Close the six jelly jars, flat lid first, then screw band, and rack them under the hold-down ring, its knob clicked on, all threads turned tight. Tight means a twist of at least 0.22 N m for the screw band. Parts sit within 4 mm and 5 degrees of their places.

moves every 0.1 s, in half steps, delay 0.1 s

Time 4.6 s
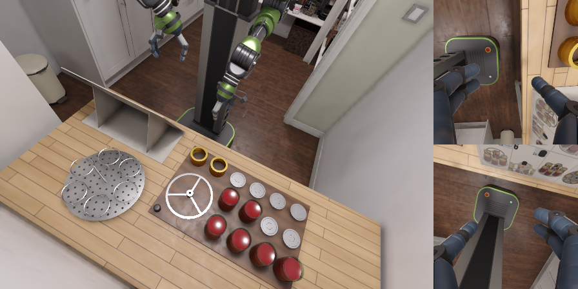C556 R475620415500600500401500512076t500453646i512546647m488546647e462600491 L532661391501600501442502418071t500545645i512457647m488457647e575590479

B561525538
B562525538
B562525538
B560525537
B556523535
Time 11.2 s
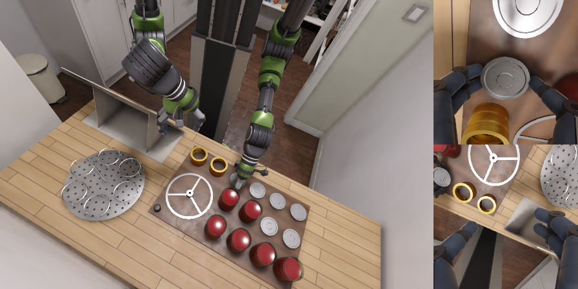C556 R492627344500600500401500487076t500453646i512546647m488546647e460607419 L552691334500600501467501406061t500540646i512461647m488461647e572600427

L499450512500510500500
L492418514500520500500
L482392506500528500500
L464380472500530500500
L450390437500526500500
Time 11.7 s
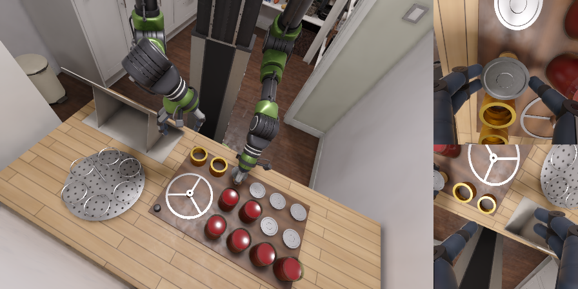C556 R492627345500600500401500487076t500453646i512546647m488546647e460607419 L549673334501600501453501412061t500540646i512461647m488461647e574598432

L439420401500522500500
L435454386500518500500
L443480394500514500500
L455494418500510500500
L475498454
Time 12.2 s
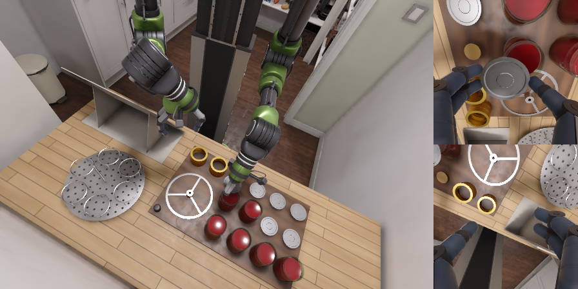C556 R492627344500600500401500487076t500453646i512546647m488546647e460607419 L538665315501600501444502417061t500540646i512461647m488461647e571605412

L489498480
hold
R501498504
hold
hold
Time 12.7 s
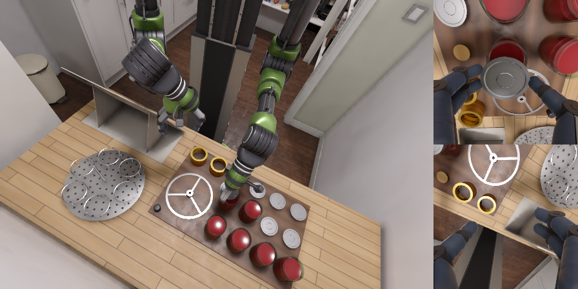C556 R492627345500600500401500487076t500453646i512546647m488546647e460607419 L536665312501600501443501418061t500540646i512461647m488461647e571605409

L505504495
L512510493
L517514490
L517518490
L510526492
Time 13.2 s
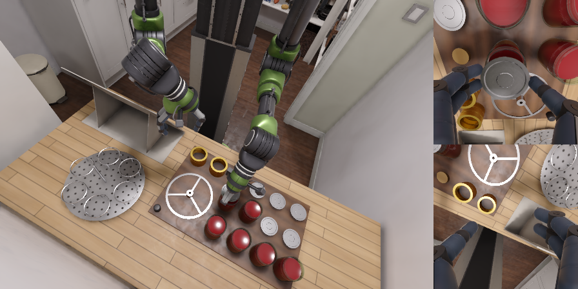C556 R492627344500600500401500487076t500453646i512546647m488546647e460607419 L539668310501600501443501418061t500540646i512461647m488461647e570606408

L505530495
L502526501
hold
hold
hold
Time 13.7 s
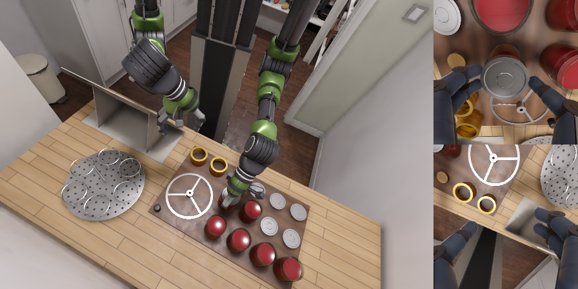C556 R492627344500600500401500487076t500453646i512546647m488546647e460607419 L539672310501600501443501418061t500539646i512461647m488461647e569606407

hold
Lt500499500i500501500m500501500
Lt500499500i500500501m500501500
Lt500502500i500498500m500498500
L499496502t500503500i500497500m500497500
L497480510500502500500t500505500i500496500m500496500
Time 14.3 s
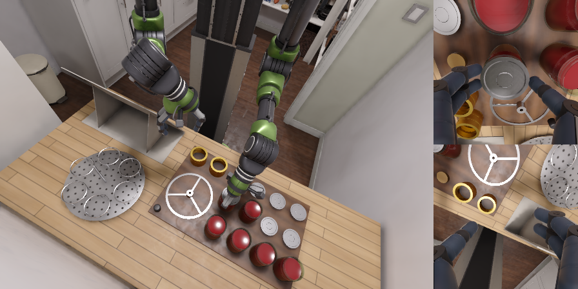C556 R492627344500600500401500487076t500453646i512546647m488546647e460607419 L539672310501600501443501418066t500542646i512459647m488459647e569606407

L496464522500504500500t500507500i500494500m500494500
L488466555500510500500t500505500
L481482588499518502500
L473504619499524502500
L469520633499528502500
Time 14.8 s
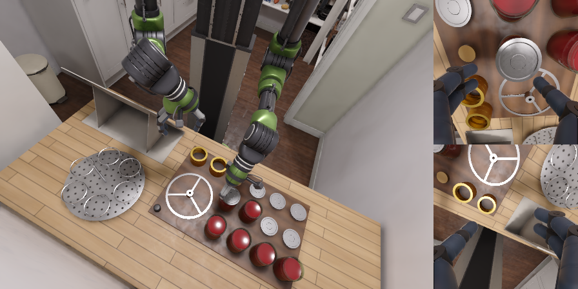C556 R492627344500600500401500487076t500453646i512546647m488546647e460607419 L536668324501600500435501424076t500547646i512454647m488454647e573603417

L469532633499528502500
L474538623499528502500
L479536596499522502500
L486530571500516500500
L492520539500510500500
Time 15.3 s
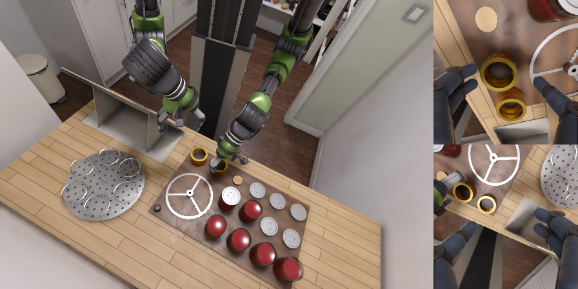C556 R492627345500600500401500487076t500453646i512546647m488546647e460607419 L531674344500600500424500435076t500547646i512454647m488454647e586597428

L495510519
hold
hold
hold
hold
L499512502
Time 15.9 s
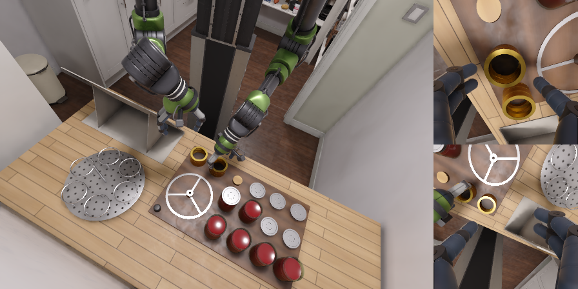C556 R492627344500600500401500487076t500453646i512546647m488546647e460607419 L531676346500600500422500437076t500547646i512454647m488454647e588597428

L499528502
L499540502
L499544502
L499542502
L499536502
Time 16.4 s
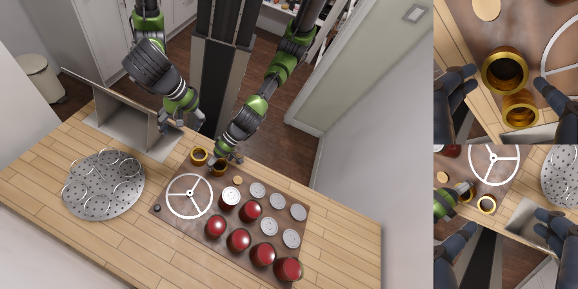C556 R492627344500600500401500487076t500453646i512546647m488546647e460607419 L531684346500600500422500437076t500547646i512454647m488454647e587598427

L500524500
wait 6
R500500500
hold
hold
hold
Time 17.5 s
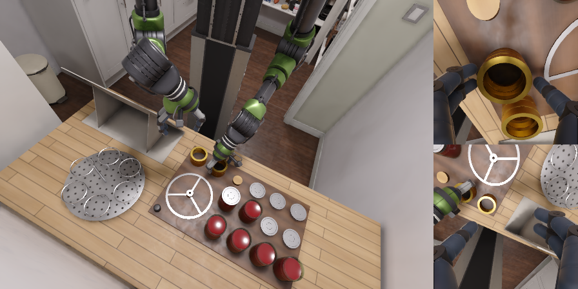C556 R492627344500600500401500487076t500453646i512546647m488546647e460607419 L531686346500600500422500437076t500547646i512454647m488454647e586598426

Lt500496500i500503500m500504500
Lt500490500i500510500m500510500
Lt500496500i500502500m500502500
L499500502502498501500i500501500m500500499
Lt500496499i500502499m500503499
L499498502t500491499i500507499m500508499
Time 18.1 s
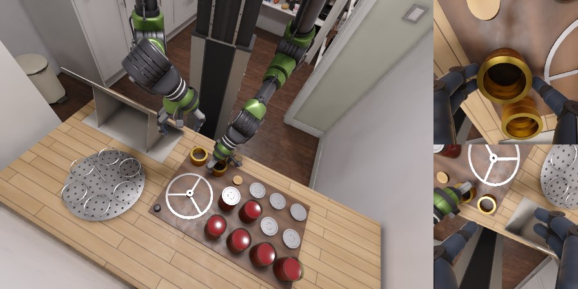C556 R492627344500600500401500487076t500453646i512546647m488546647e460607419 L531686346500600500423500437068t500543645i512458647m488457646e586598426

L499492502t500487499i500510499m500511500
L499484502t500488499
L499468502t500487498i500511499m500511499
L502446501498498499500
L504410486498490499500
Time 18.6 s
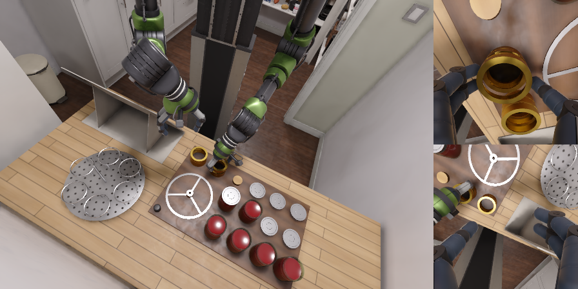C556 R492627344500600500401500487076t500453646i512546647m488546647e460607419 L531682346500600500423500436065t500541645i512458647m488459647e587598427

L507386465500480500500
L512398424500470500500
L518430385500462500500
L521466357500458500500
L523486351500460500500
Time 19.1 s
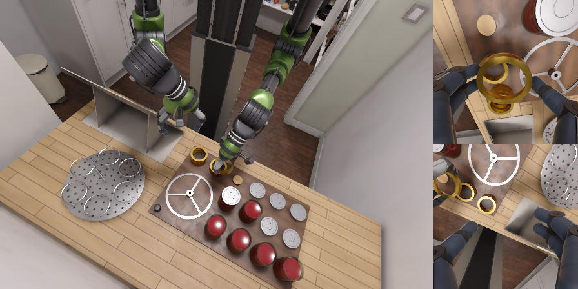C556 R492627344500600500401500487076t500453646i512546647m488546647e460607419 L533665330499600500438500422065t500541645i512458647m488458647e579601423

L521494373501466498500
L517496405501476498500
L510498447499486498500
L506498479498494499500
hold
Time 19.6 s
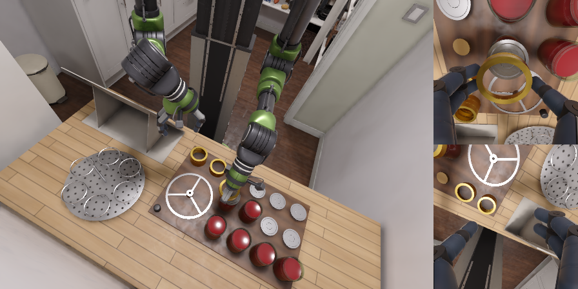C556 R492627344500600500401500487076t500453646i512546647m488546647e460607419 L536664311500600501451500413065t500541645i512458647m488458647e571605409

hold
hold
hold
L505504495500496500500
L512508493500490500500
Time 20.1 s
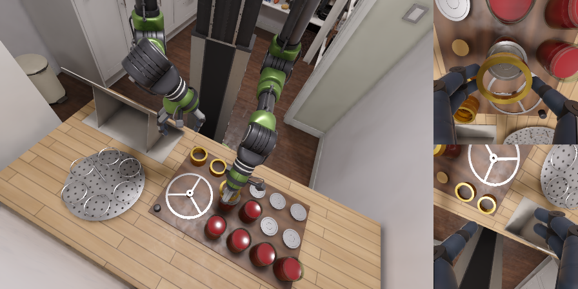C556 R492627344500600500401500487076t500453646i512546647m488546647e460607419 L537665311500600500452500412065t500541645i512458647m488458647e571605409

L515512490500488500500
L515514491498488499500
L510516494
L507518498
L502520501
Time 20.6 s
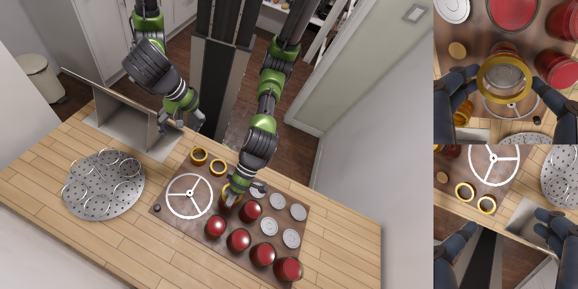C556 R492627344500600500401500487076t500453646i512546647m488546647e460607419 L539668309500600500458500409065t500541645i512458647m488458647e570606408

L501522502
L499522502
L499522502500504500500
L499516502500528500500
L499508502500558500500
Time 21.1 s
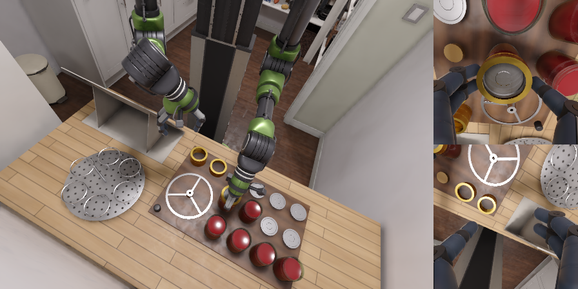C556 R492627344500600500401500487076t500453646i512546647m488546647e460607419 L539672309500600500455500411065t500541645i512458647m488459646e570606408

L499502504500590500500
L499502504500610500500
L499502504500620500500
L499502502499624502500
L499502502499626502500
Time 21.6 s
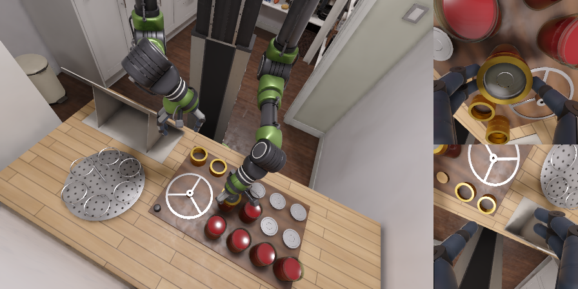C556 R492627344500600500401500487076t500453646i512546647m488546647e460607419 L539672310501600500404501471065t500541645i512459646m488459646e567607401

L499502504499626502500
L501502504500626500500
L501502504502624501500
L501502502502610501500
L501502502502590501500
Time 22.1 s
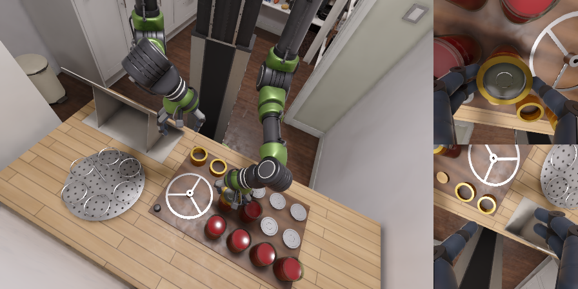C556 R492627344500600500401500487076t500453646i512546647m488546647e460607419 L539672310500600499415501552065t500541645i512459646m488459646e565607387

L501502502502558501500
hold
L499502502502512499500
hold
hold
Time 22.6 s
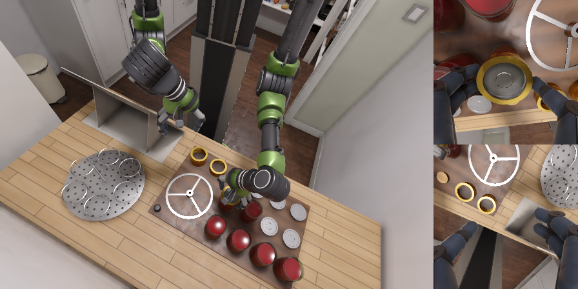C556 R492627344500600500401500487076t500453646i512546647m488546647e460607419 L539673310500600500426500568065t500541645i512459646m488459646e564607383

hold
L501488504500482500500
L500478506500464500500
L499474510500444500500
L497476512499430502500
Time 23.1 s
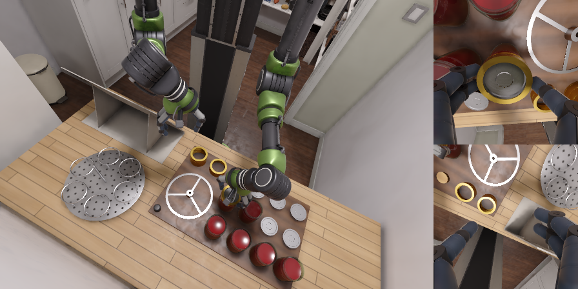C556 R492627344500600500401500487076t500453646i512546647m488546647e460607419 L539670310500600500414500551065t500541645i512459647m488459646e565607386

R499498504 L497486518499416502500
L497490520499404502500
L498492522498396499500
L496492522498392499500
L496494522498390499500
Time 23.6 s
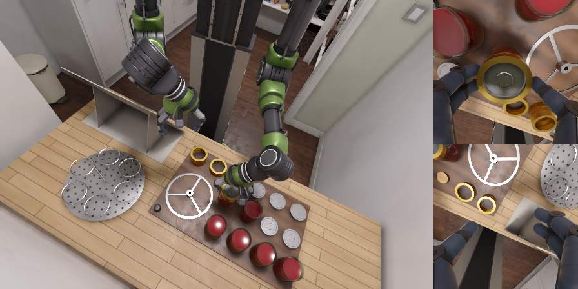C556 R492627344500600500401500487076t500453646i512546647m488546647e460607419 L539669314500600500400500492065t500541645i512459647m488459646e567607401

L496496522498390499500
L496498522498390501500
L497500520498394501500
L497506518498410501500
L496510514498428501500
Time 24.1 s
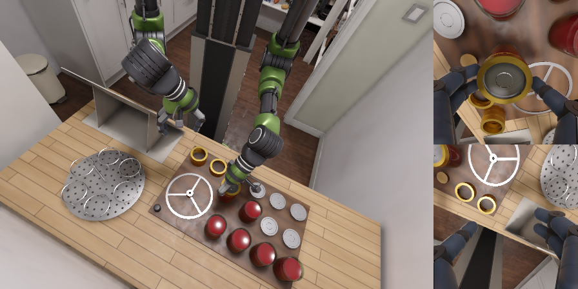C556 R492627344500600500401500487076t500453646i512546647m488546647e460607419 L538670318500600501434501425065t500541645i512459647m488459646e571604414

L497516510498452501500
L498518508
L498514506500514500500
L498506506501552498500
L499502504501588498500
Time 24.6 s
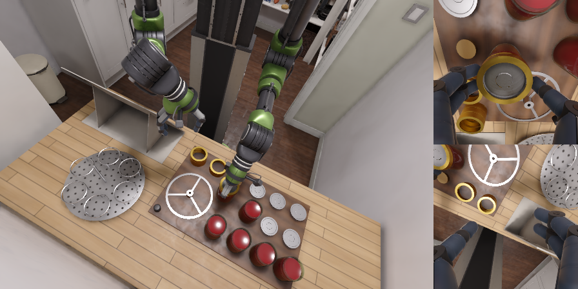C556 R492627344500600500401500487076t500453646i512546647m488546647e460607419 L538672319500600500438500422065t500541645i512459646m488459646e572604415

L499502504500610500500
L499502502499622502500
L499502502499626502500
L499502502499626502500
L499502502500626500500
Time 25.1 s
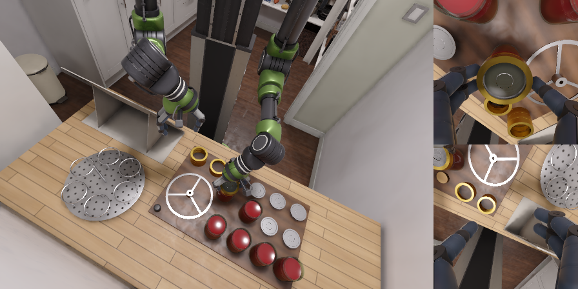C556 R492627344500600500401500487076t500453646i512546647m488546647e460607419 L538673319501600499401501486065t500541645i512459646m488459646e568606407

L499502502502626501500
L499502502502624501500
L499502502502612501500
L499502502502592501500
L499500502502560501500
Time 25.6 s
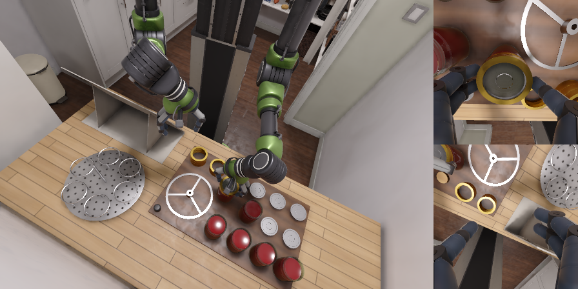C556 R492627344500600500401500487076t500453646i512546647m488546647e460607419 L538673319500600499422501563065t500541645i512459646m488459646e566607393

hold
L499502504502512501500
hold
hold
hold
R515514491502492499500 L499504504t500494500i500505500m500506500
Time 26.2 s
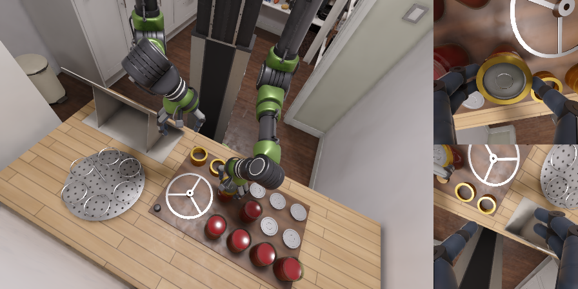C556 R492627344500600500401500487076t500453646i512546647m488546647e460607419 L538673319500600499431500573065t500541645i512458646m488459646e565607391

R533534478507484498500 Lt500501500i500501500m500501500
R556558459511470497500 Lt500502500i500499500m500499500
R574574447513460497500 L499504504499500502500t500503500i500498500m500498500
R586584440513450497500 L502502507488502513500t500504500i500497500m500497500
R594588440511444499500 L510500511474506528500t500507500i500493500m500493500
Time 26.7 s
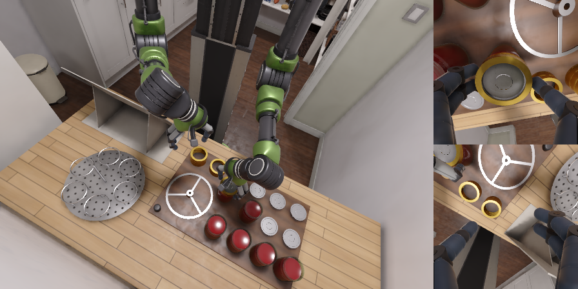C556 R503638336500600508406503467077t500453646i512546647m488546647e464606406 L538673319498600498431500573071t500544645i512455647m488456646e566607392

R600588443505436497500 L517502515459510547500i500495500
R603588448497428497500 L519506515444514562500i500497500m500497500
R604586451489422495500 L519514515438514572500
R603584453483416493500 L515522512434514578500t500501501
R598574459484410492500 L513532507438514579500
